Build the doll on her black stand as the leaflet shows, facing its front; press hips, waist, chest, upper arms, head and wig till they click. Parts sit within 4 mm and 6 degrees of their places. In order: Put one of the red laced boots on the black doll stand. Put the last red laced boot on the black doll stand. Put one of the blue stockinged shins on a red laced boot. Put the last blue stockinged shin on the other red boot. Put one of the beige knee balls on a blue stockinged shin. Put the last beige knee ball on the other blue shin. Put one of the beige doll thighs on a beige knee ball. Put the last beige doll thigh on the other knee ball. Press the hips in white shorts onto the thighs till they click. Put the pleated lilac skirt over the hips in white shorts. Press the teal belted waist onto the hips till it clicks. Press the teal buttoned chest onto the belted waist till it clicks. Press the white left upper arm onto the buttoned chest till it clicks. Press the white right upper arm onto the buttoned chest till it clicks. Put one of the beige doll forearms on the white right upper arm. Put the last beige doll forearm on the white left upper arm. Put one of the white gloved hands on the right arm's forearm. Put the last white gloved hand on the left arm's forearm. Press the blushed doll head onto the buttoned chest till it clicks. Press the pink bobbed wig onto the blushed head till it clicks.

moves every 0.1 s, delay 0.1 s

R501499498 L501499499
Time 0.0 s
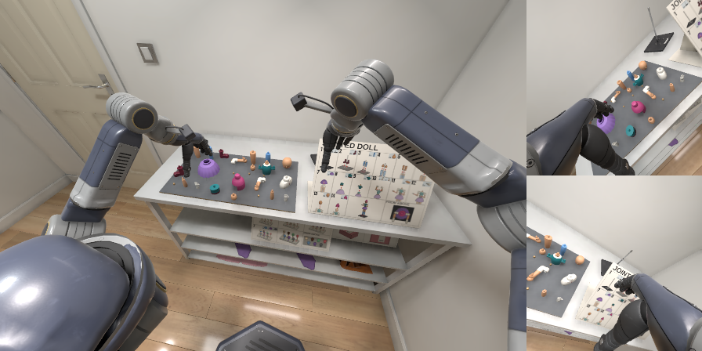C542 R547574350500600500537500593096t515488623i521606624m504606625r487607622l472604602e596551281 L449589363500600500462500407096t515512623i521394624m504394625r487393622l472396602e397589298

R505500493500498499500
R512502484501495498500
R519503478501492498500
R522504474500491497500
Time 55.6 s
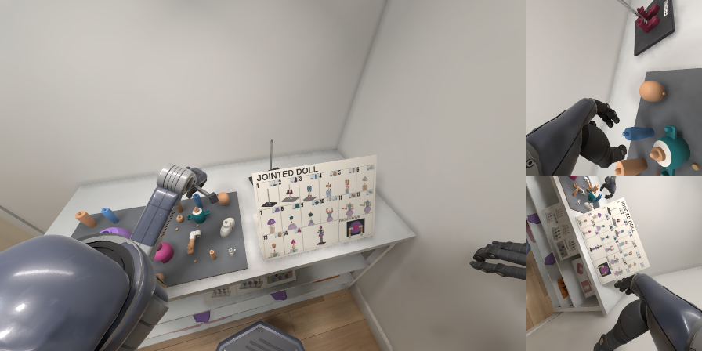C542 R614589270527594521439500579096t515488623i521606624m504606625r487607622l472604602e613596191 L435624364456588515468500405039t515480624i524426625m507425626r490460566l478461560e415622279

hold
hold
L500508499e500502495
L500517499
L500519499
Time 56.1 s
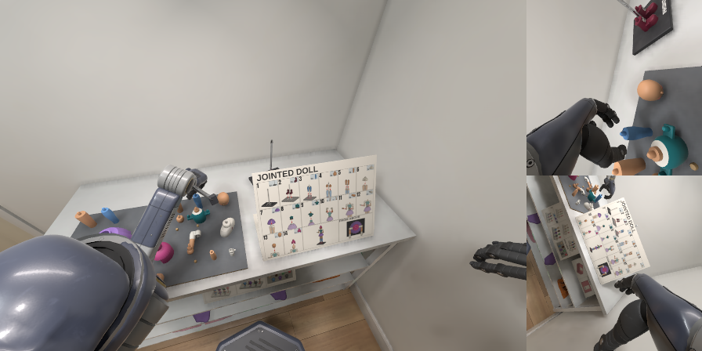C542 R614588270527594521439500579096t515488623i521606624m504606625r487607622l472604602e613596191 L435627364456588515468500405039t515480624i524426625m507425626r490460566l478461560e416623276

L499517499
L499513499
L500507499
L500503500
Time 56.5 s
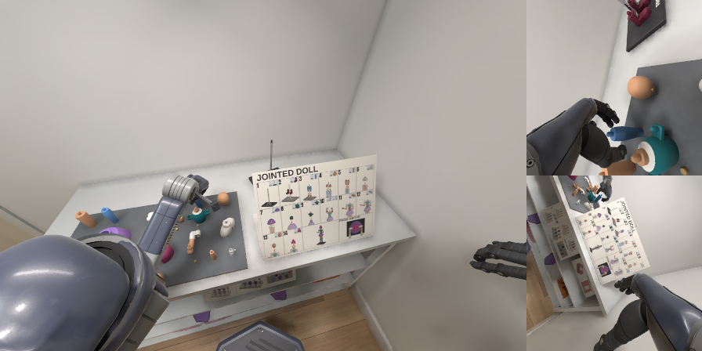C542 R614588270527594521439500579096t515488623i521606624m504606625r487607622l472604602e613596191 L435633364456588515468500405039t515480624i524426625m507425626r490460566l478461560e419626272

hold
hold
Lt500495500i500504500m500505500
Lt500494500i500505500
Li500505500m500506500
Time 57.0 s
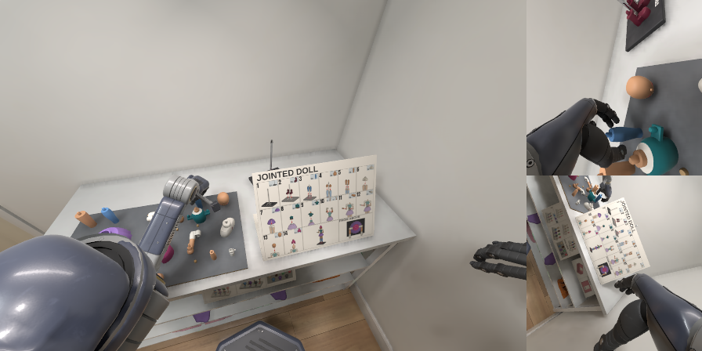C542 R614588270527594521439500579096t515488623i521606624m504606625r487607622l472604602e613596191 L435633364456588515468500405035t515478625i524428625m507428626r490460566l478461560e419626272

Lt500495500i500505500m500506500
Lt500496500i500505500m500506500
Lt500496500i500505500m500506500
Lt500495500i500505500m500506500
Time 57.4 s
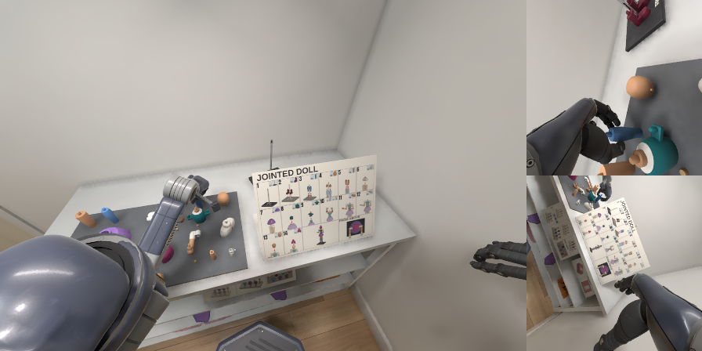C542 R614588270527594521439500579096t515488623i521606624m504606625r487607622l472604602e613596191 L435633364456588515468500405023t515472625i524434625m507435626r490460566l478461560e419626272

Lt500501500i499500500m500506500
Lt500496499i499502499m499502499
Lt501489497i499505499m499504498r500500498l501500498
Lt501484495i500506498m499504497r500500497
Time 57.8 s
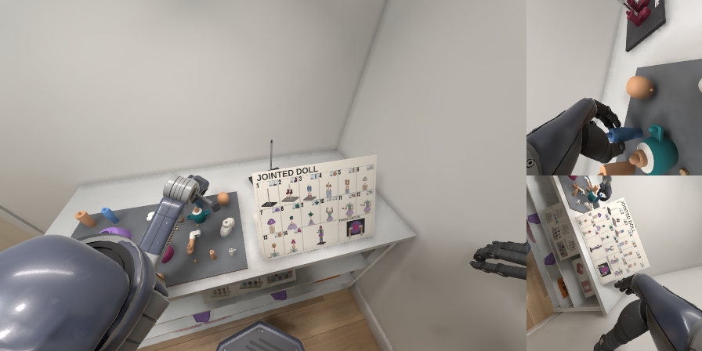C542 R614588270527594521439500579096t515488623i521606624m504606625r487607622l472604602e613596191 L435633364456588515468500405021t515473625i523436625m506439626r490460566l478461560e419626272

Lt501486496l501500497
L500499499i499507498m500506497r500500497
L500494499r500500497l501500498
L499488499m500506498l500500498
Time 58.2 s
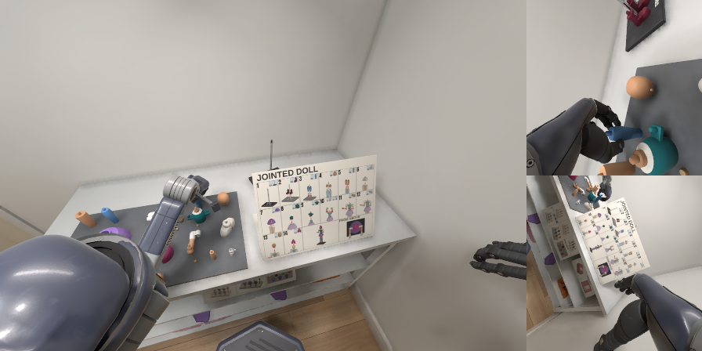C542 R614588270527594521439500579096t515488623i521606624m504606625r487607622l472604602e613596191 L435633364456588515468500405018t515470624i524435625m506438625r490460562l479460556e419626273

L499483499i499508498r500500497l500500498
L500481499
L500488499r500499497l500499498
hold
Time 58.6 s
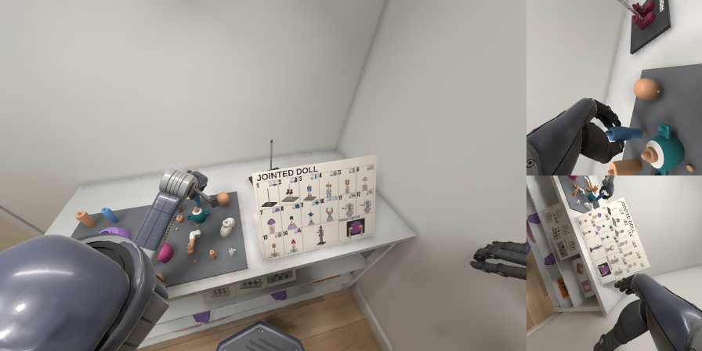C542 R614588270527594521439500579096t515488623i521606624m504606625r487607622l472604602e613596191 L436626364456588515468500405018t515470624i524436625m506439625r490460559l479460554e416623277

L499499500
Lr500499498l500499498
L500499500
L503495504500504499500
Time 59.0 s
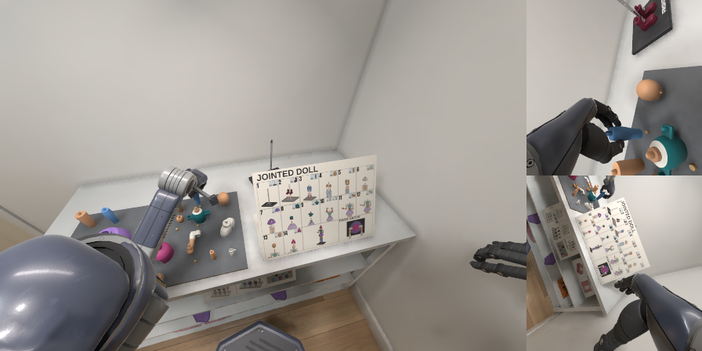C542 R614588270527594521439500579096t515488623i521606624m504606625r487607622l472604602e613596191 L435626364456588515468500405018t515470624i524436625m506439625r490459557l478459552e416623278

L505491509500508497500r500499499
L508495513499510496500
L509502515499510496500
L508509512500508497500e498498502
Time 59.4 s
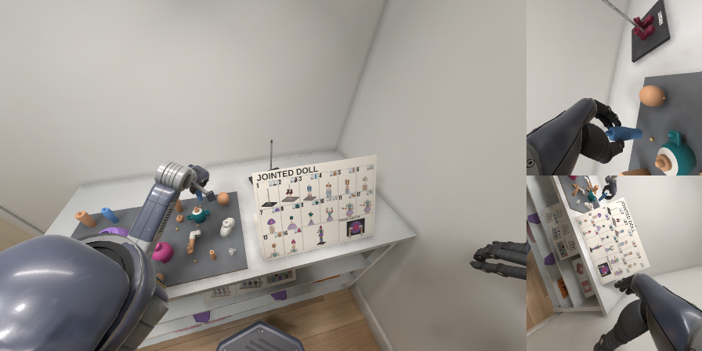C542 R614588270527594521439500579096t515488623i521606624m504606625r487607622l472604602e613596191 L439624369461590519457501410018t515470624i524436625m506439625r490458556l478459551e414620282

L504512506500505497500i498509498r499499500
L501508502500503498500t501487496m500506497
L500503500
hold
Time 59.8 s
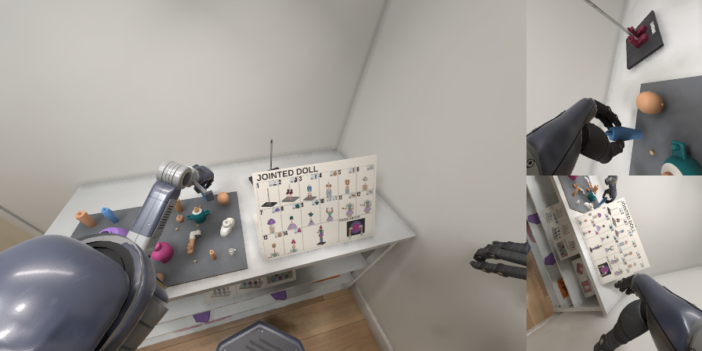C542 R614588270527594521439500579096t515488623i521606624m504606625r487607622l472604602e613596191 L441628372466592521451502413018t515470624i524436626m506439625r490457556l478459551e414620281

hold
hold
L499502499500500498500
L499505499499500497500
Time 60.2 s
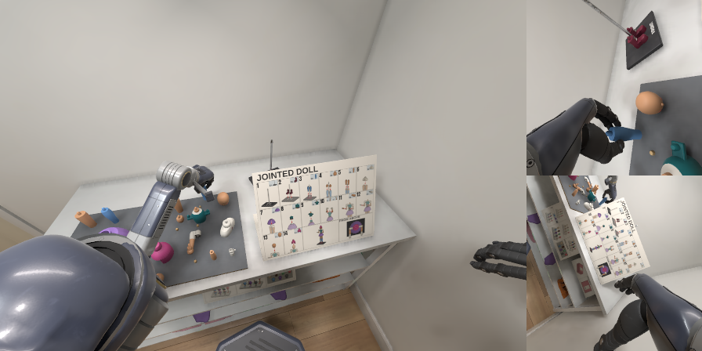C542 R614588270527594521439500579096t515488623i521606624m504606625r487607622l472604602e613596191 L441629372467592521451502413018t515471624i524436626m506439625r490457556l478459551e414621280

L500507499
L500508499500500499500
L499509499
L499508499
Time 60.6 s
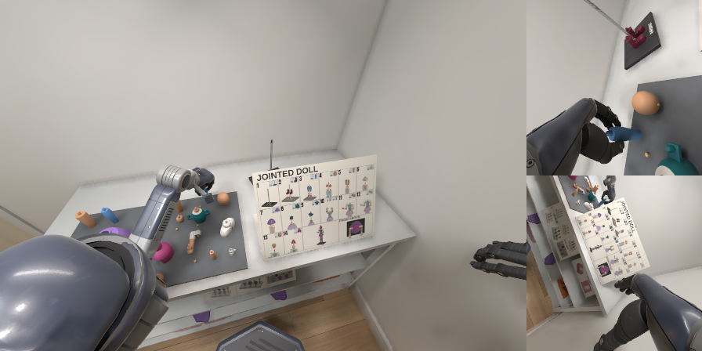C542 R614588270527594521439500579096t515488623i521606624m504606625r487607622l472604602e613596191 L441632372469593520451502413018t515471624i524436626m506439625r490457556l478459551e415622278

hold
hold
L500500500t501489498i499507498m500504499
Lt500496499i500502499m500501499
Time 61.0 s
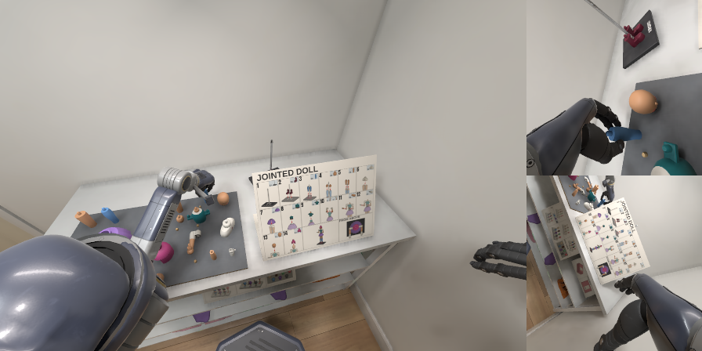C542 R614588270527594521439500579096t515488623i521606624m504606625r487607622l472604602e613596191 L441633372469593520451502413018t515471624i524436626m506439625r490457556l478459551e416623278

Lt500501500i500499500m500499500
Lt500502500i500498500m500498500
L499500499t500503500i500497500m500497500
Lt500504500i500496500m500496500
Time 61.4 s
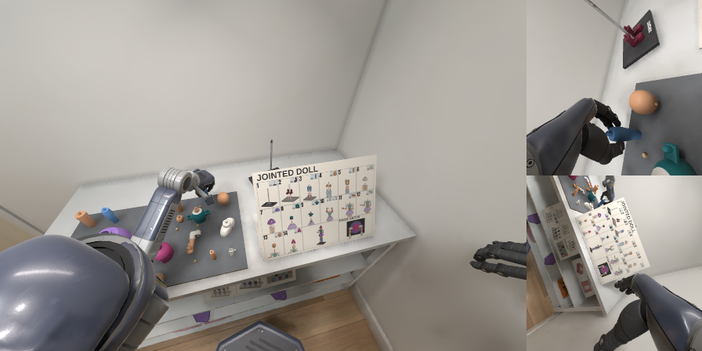C542 R614588270527594521439500579096t515488623i521606624m504606625r487607622l472604602e613596191 L441634372469593520451502413023t515473624i524434626m506437625r490457556l478459551e416623278

Lt500507500i500493500m500491500r500502503l500500503
Lt500504500r501503504l500501503
Lr500502506l501502506
Li500499500
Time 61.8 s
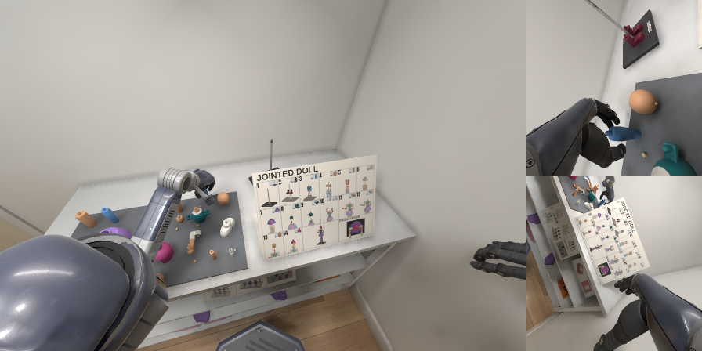C542 R614588270527594521439500579096t515488623i521606624m504606625r487607622l472604602e613596191 L441634372469593520451502413036t514479624i524427626m506428625r490460560l478460555e416623278

L499499500500499499500r500500502l500500503
L498494500498499496500r500500502l500500502
L497488500496498493500r500500502
L495485501494497490500r500500502
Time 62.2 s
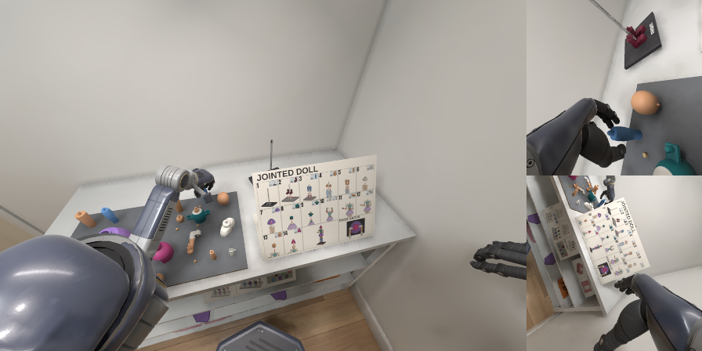C542 R614588270527594521439500579096t515488623i521606624m504606625r487607622l472604602e613596191 L440631372474595517453502412036t514479624i524427626m506428625r490460564l478460558e415621280

L493486502493497486500r500500502l501500501
L492487502493497484500r500500502
L491489502493496484500
L491492502492496484500
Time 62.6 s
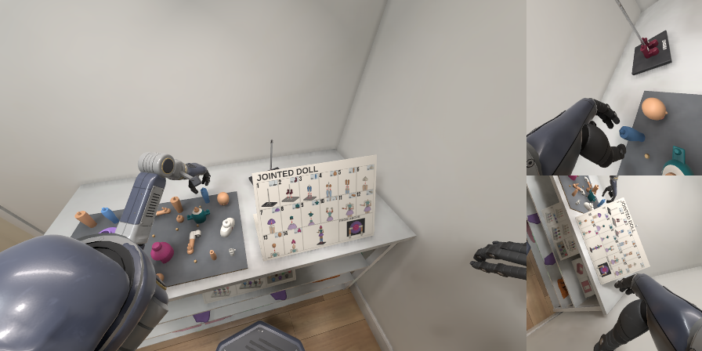C542 R614588270527594521439500579096t515488623i521606624m504606625r487607622l472604602e613596191 L438626372495600505458502409036t514479624i524427626m506428625r490460566l479460559e411617285

L490495502492496484500t501501500m500499500
L489497502493496484500e494493504
L489497502494496484500
L489498502494496484500
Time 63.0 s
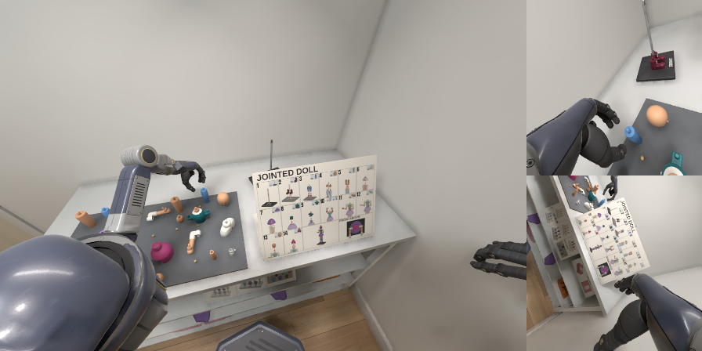C542 R614588270527594521439500579096t515488623i521606624m504606625r487607622l472604602e613596191 L435624373520598494464501407037t515479624i524427626m506427625r490460566l479460559e409614287

L490500502494497483500
L490502502494497483500
L490503501494496484500
L491503501495496484500
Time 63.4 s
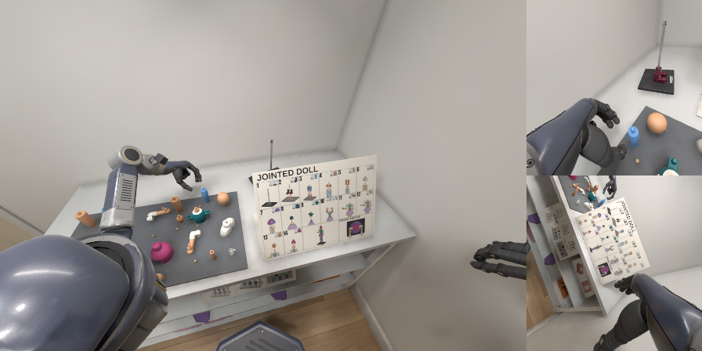C542 R614588270527594521439500579096t515488623i521606624m504606625r487607622l472604602e613596191 L431625374544588486469500405037t515480624i524427626m506427625r490460566l479460559e409613289

L492504501495496484500
L494505500496497485500
L495505500497497488500
L496504500497498491500
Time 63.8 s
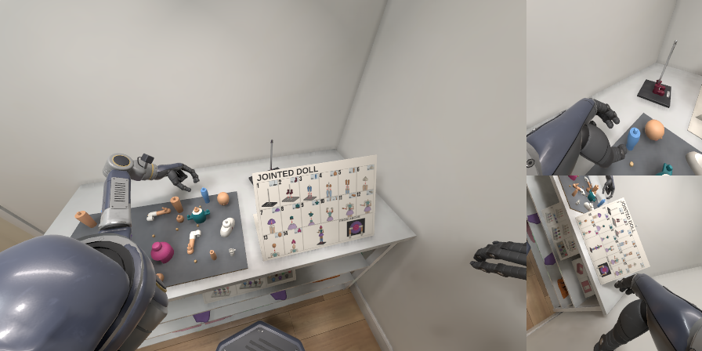C542 R614588270527594521439500579096t515488623i521606624m504606625r487607622l472604602e613596191 L429626375564575483474500403037t515480624i524427626m506427625r490460566l479460559e411614289

L498503499498498493500
hold
L500500499500500499500
hold
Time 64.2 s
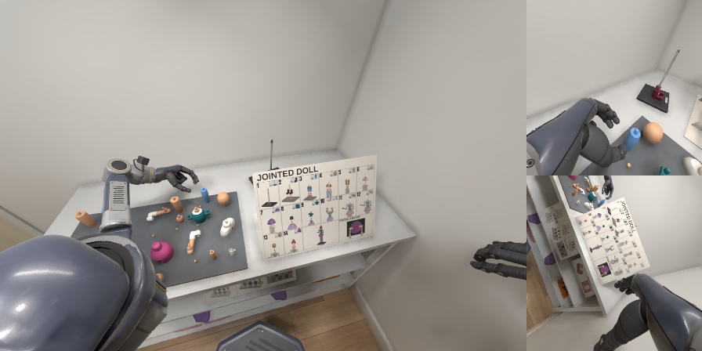C542 R614588270527594521439500579096t515488623i521606624m504606625r487607622l472604602e613596191 L429627375569571483475500403037t515480624i524427626m506427625r490460566l479460559e411614290

hold
hold
L506506498
L513513496
L517517495
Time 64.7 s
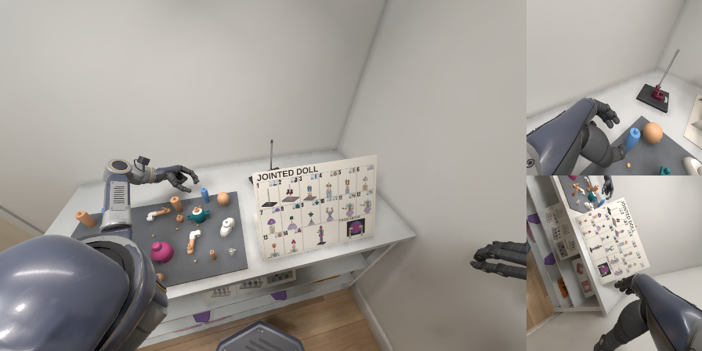C542 R614588270527594521439500579096t515488623i521606624m504606625r487607622l472604602e613596191 L431629374569571482475500403037t515480624i524427626m506427625r490460566l479460559e413616288

L517517495e508510491
L515515496
L512512496
L508508497
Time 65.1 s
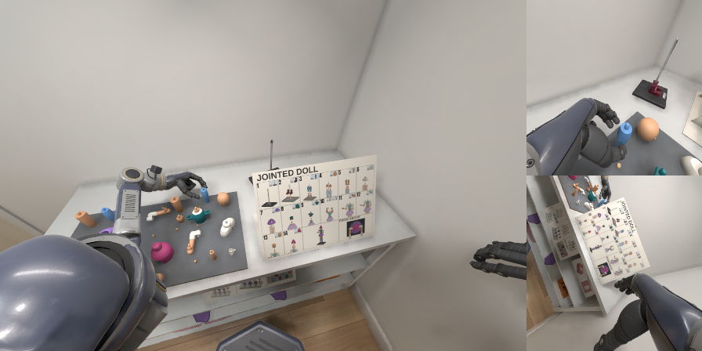C542 R614588270527594521439500579096t515488623i521606624m504606625r487607622l472604602e613596191 L438636373569571483475500403037t515480624i524427626m506427625r490460566l479460559e416620285

L505504498
hold
L500500499
Lt500496500i500505500m500504500
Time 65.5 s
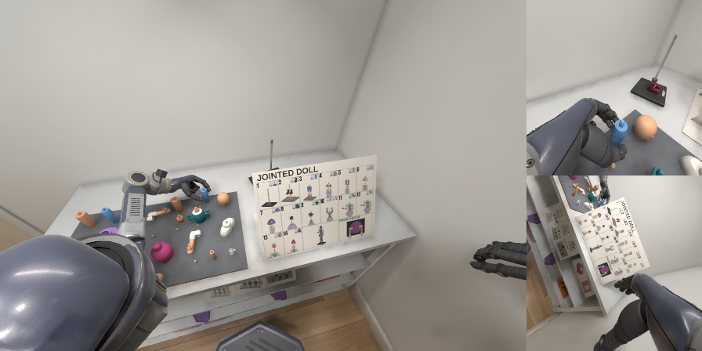C542 R614588270527594521439500579096t515488623i521606624m504606625r487607622l472604602e613596191 L440638372569571482475500403037t515480624i524427626m506427625r490460566l479460559e417621284

Lt500495500i500506500
Lt500495500i500506500m500505500
Lt500496500i500506500m500505500
Lt500496500i500506500
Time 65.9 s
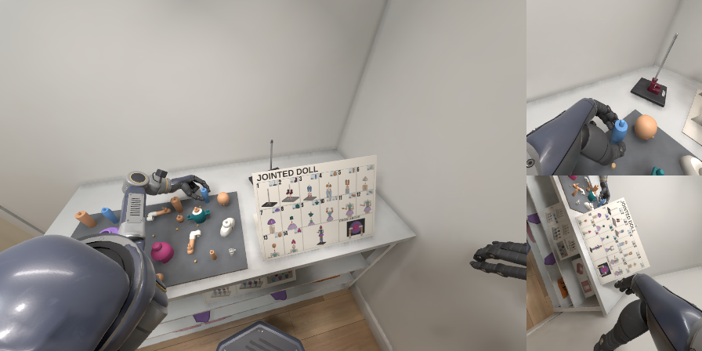C542 R614588270527594521439500579096t515488623i521606624m504606625r487607622l472604602e613596191 L440638372569571483475500403026t515474624i524434626m506432625r490460566l479460559e417621284

Lt500496500i500506500m500505500
Lt500501500i500501499m500505500
hold
Lm500505500
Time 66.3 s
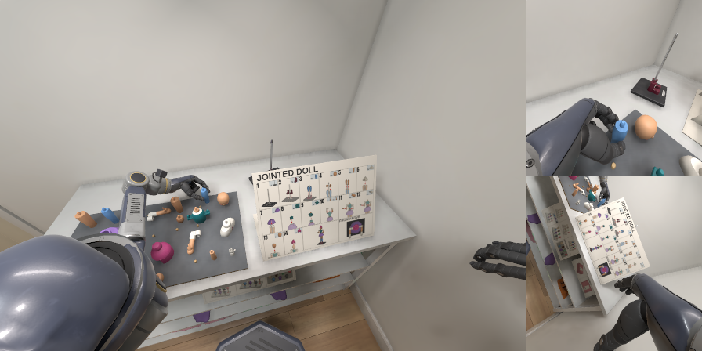C542 R614588270527594521439500579096t515488623i521606624m504606625r487607622l472604602e613596191 L440638372569571483475500403022t515475625i524436625m506438625r490460566l479460559e417621284

Lt500497500i500501500m500499500
Lt500490498i499504499m500502499r500500499l500500499
Lt501485496i499507498m500504497r500500497l500500497
L500499499
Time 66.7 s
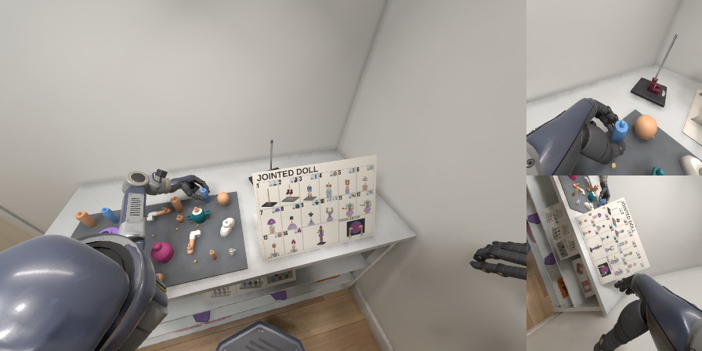C542 R614588270527594521439500579096t515488623i521606624m504606625r487607622l472604602e613596191 L440638372569571482475500403020t515472624i524437625m506438625r490460565l479460558e417621284

L500494499i499507498m500506498r500500497
L500489499t501488497i499508498r500500497l501499498
L499483499l501499498
L500480499t501487497m499506497r500500497l501499498
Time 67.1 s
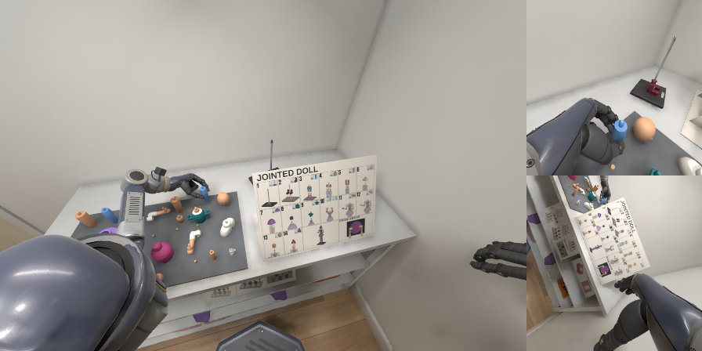C542 R614588270527594521439500579096t515488623i521606624m504606625r487607622l472604602e613596191 L440634372569571483475500403019t515472624i524437625m507439625r490460561l479460555e416620285

L500487499r500500497l500500498
Lt502486497l500500498
Lt502485496m500506498r500499497l500500498
Li498508498l500499498
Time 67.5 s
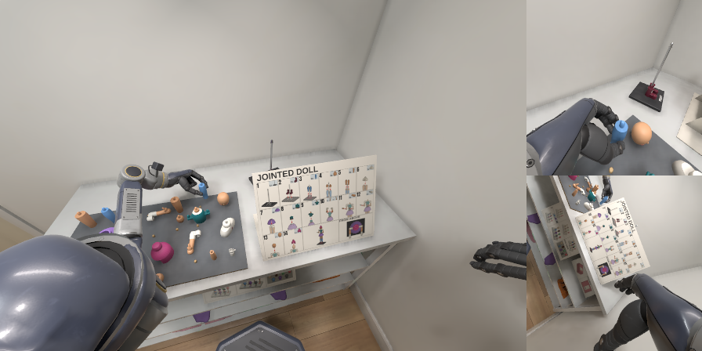C542 R614588270527594521439500579096t515488623i521606624m504606625r487607622l472604602e613596191 L440631372569571483475500403019t515472624i524438625m506439625r490460558l479459553e416620285

L501498500
L509491502t502484496m500507497r500499499
L519483503
L529476506i499509497r500498499
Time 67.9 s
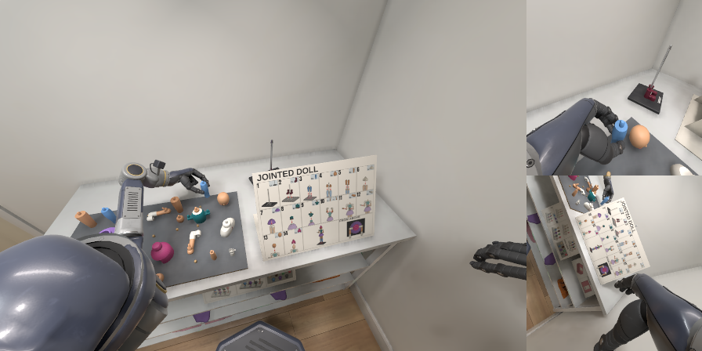C542 R614588270527594521439500579096t515488623i521606624m504606625r487607622l472604602e613596191 L444627373569571483475500403019t515472624i524437626m507439625r490459557l478458551e417620287

L537472508
L541470509t502483495i498510497e501494514
L543470509i498509497r499499500e501492517
L543470510500499500500e504491520
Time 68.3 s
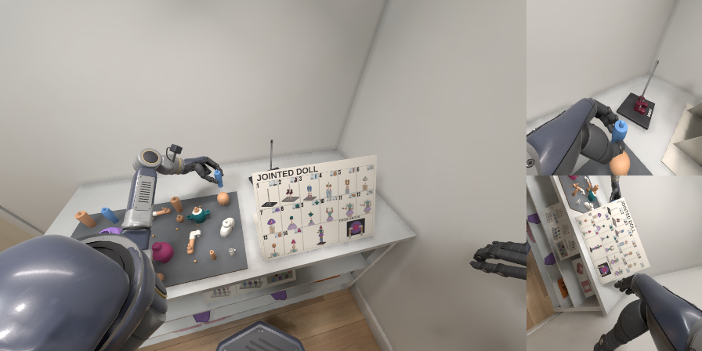C542 R614588270527594521439500579096t515488623i521606624m504606625r487607622l472604602e613596191 L461614377568571482475500403019t515472624i524437625m507439625r490457556l478458551e417617293

L543470511500498500500e506489522
L543471512500496499500e507489522
L543472512500493499500e508488522
L543472512501492500500
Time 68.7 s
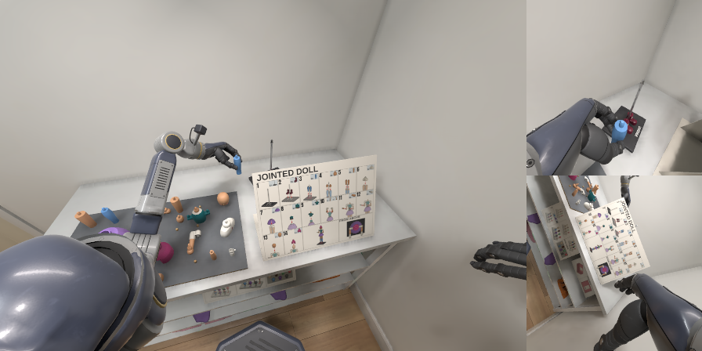C542 R614588270527594521439500579096t515488623i521606624m504606625r487607622l472604602e613596191 L481602382569571486481499402019t515472624i524437625m507439625r490457556l478458551e420612303

L543472513501491500500
L544473515500490499500
L543475517500489499500
L542477519500488500500
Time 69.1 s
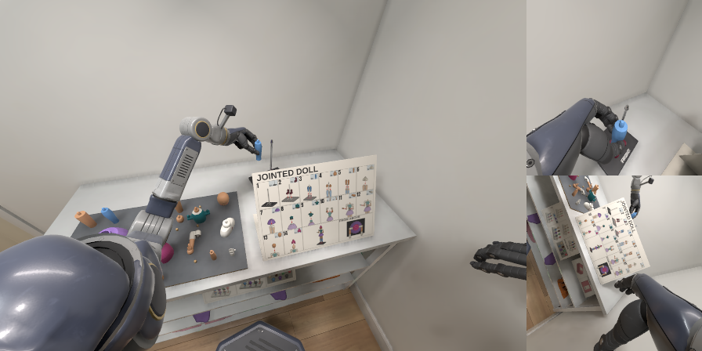C542 R614588270527594521439500579096t515488623i521606624m504606625r487607622l472604602e613596191 L501590389571571497496500400019t515472624i524437625m507439625r490457556l478458551e428604315

L540480522500487500500
L532488525501486500500e523480521
L522497525501487500500e519485515
L510504522500490500500
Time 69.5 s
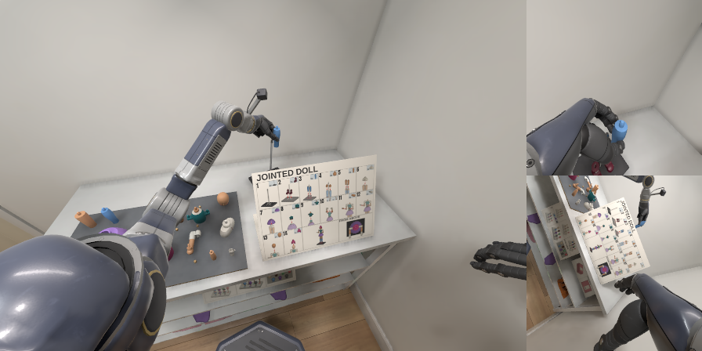C542 R614588270527594521439500579096t515488623i521606624m504606625r487607622l472604602e612596190 L515585401570571511515500401019t515472624i524437625m507439625r490457556l478458551e437595324

L500511516500494500500
L496517508501497499500
L497523501
L497529499500499500500
